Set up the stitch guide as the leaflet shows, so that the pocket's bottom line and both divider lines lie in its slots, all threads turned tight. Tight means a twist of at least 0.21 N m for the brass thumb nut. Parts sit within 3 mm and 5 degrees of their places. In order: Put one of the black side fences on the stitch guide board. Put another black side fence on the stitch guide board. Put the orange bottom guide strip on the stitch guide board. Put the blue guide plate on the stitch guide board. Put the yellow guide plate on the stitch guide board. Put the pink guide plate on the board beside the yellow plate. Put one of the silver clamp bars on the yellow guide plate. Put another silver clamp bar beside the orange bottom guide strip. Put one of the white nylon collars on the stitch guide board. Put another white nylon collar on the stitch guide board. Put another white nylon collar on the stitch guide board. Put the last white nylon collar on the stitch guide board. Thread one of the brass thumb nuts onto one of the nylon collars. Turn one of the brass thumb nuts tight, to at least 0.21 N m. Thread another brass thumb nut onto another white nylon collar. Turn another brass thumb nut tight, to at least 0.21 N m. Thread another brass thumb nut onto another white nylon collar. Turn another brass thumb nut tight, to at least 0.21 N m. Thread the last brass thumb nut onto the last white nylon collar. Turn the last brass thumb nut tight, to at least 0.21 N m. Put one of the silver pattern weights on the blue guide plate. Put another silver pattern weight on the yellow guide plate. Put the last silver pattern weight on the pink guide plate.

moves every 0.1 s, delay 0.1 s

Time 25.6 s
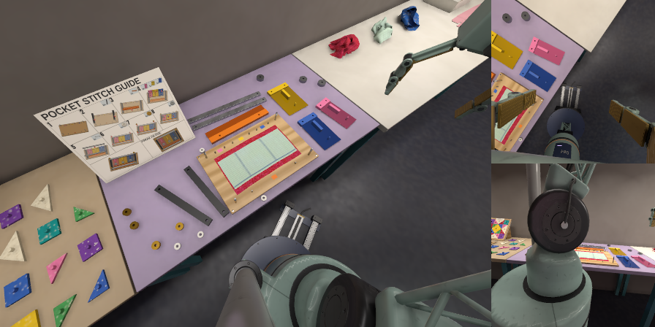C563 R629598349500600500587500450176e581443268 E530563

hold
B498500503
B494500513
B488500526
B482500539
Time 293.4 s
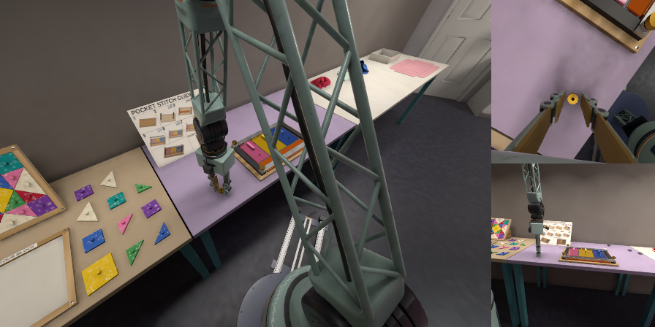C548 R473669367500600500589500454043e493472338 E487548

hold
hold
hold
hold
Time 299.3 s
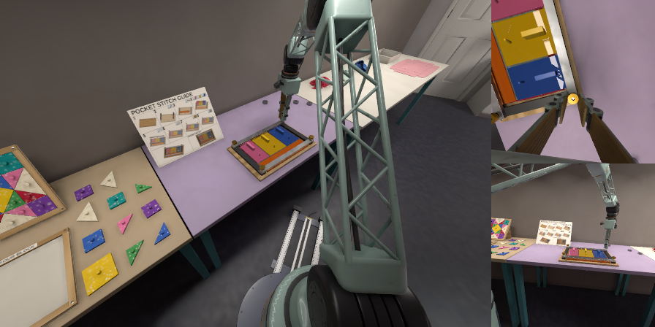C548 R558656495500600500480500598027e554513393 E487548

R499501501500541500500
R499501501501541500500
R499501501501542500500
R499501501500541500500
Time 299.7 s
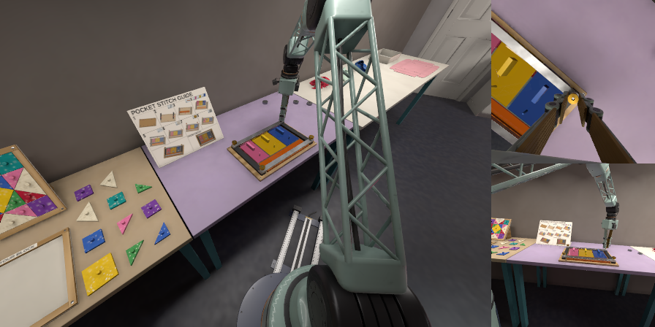C548 R558656494501600500539500592027e554513393 E487548

R499501501500541501500
R499501502501541500500
R499501502501541500500
R499501502501541500500
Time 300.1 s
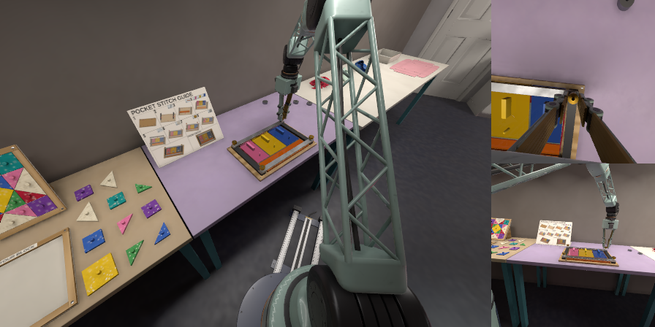C548 R558656494500600499585500553027e554513393 E487548

R500501502501542500500
R500501502501541500500
R500501502500541500500
R500501502501541500500
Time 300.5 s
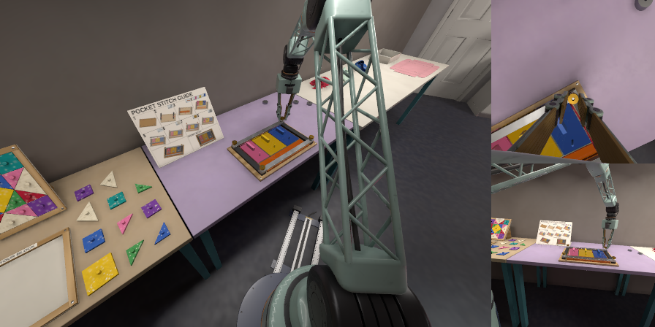C548 R558656494500600499600500496027e554513393 E487548

R500501502501542500500
R500501502501542500500
R500501502500541500500
R500501502501541500500
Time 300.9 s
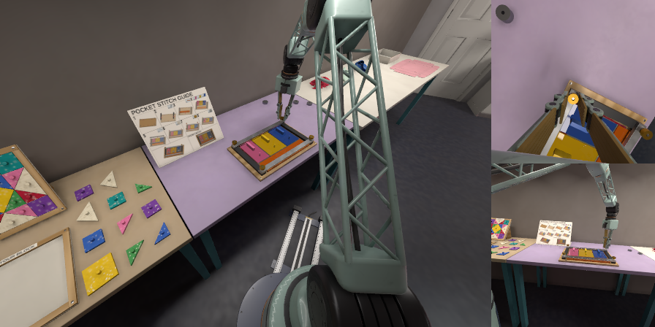C548 R558656494500600499580500440027e554513393 E487548

R500501501501541499500
R500501501501541499500
R500500501500541500500
R501500501500541501500
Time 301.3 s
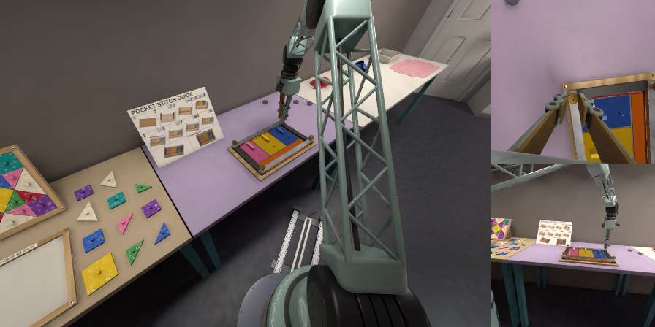C548 R558656494501600500532500405027e554512393 E487548

R501500501500541500500
R500500501501541499500
R500500501501541499500
R500500501501541500500
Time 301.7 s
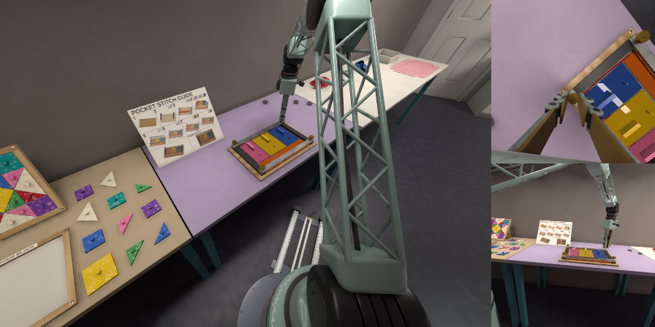C548 R558656494501600499472500404027e554513393 E487548

R501500501500542501500
R501500501501541500500
R500500501501541500500
R500500501500541500500
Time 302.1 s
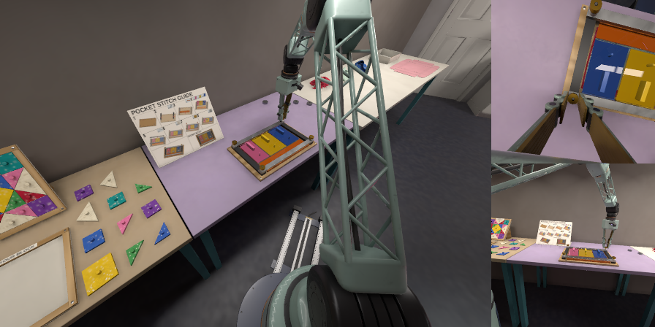C548 R558656495500600500423500437027e554513393 E487548

R500500501500539500500
R500500500500525499500
R500500500501509500500
hold
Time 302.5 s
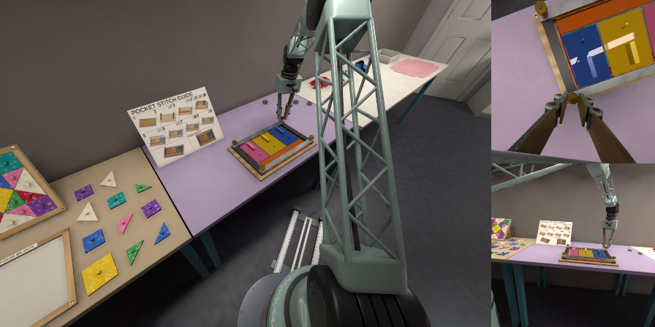C548 R558656495500600499401500483027e554513393 E487548

hold
R500500501499500500510
R500500501500500500507
hold
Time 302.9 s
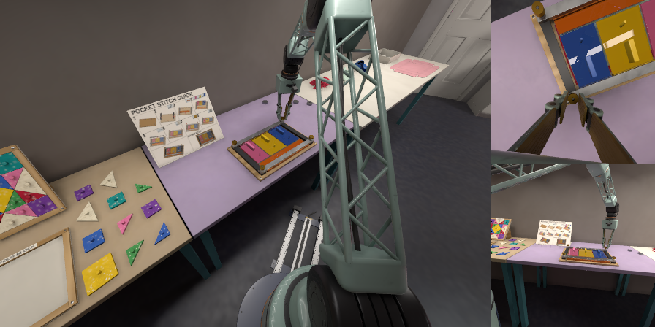C548 R558656495500600500401500484029e554513393 E487548

hold
R500500500500499500500
R500501499500492500500
R500501500500483500500
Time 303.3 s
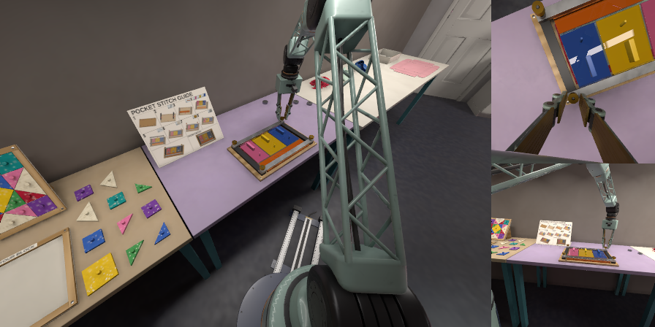C548 R558656495500600500401500483034e554513393 E487548

R500501500500472500500
R500501500500464500500
R500500500500459500500
R500499500500458500500
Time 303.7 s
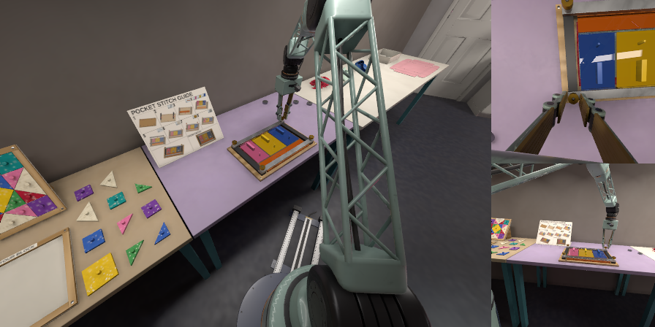C548 R558657495500600500414500449034e554513393 E487548

R500500500500458500500
R500500500500459500500
R500500500500458500500
R500500500500458500500
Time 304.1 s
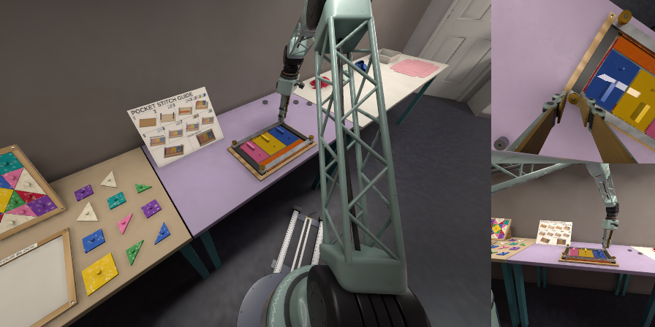C548 R558657495500600500459500409034e554513393 E487548

R500500500500459500500
R500500500500459500500
R500500500500458500500
R500500500500458500500
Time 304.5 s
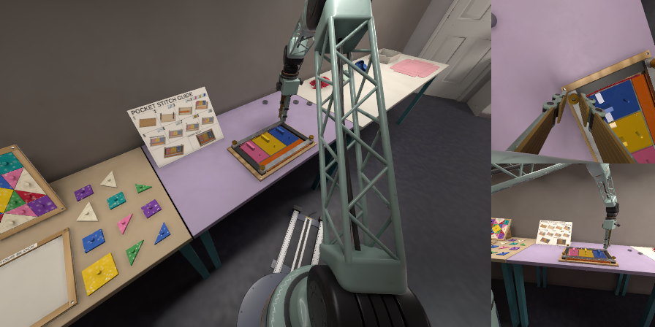C548 R558657495500600500519500402034e554513393 E487548

R500500500499458500500
R500500499500459500500
R500500500500459500500
R500500500500458500500
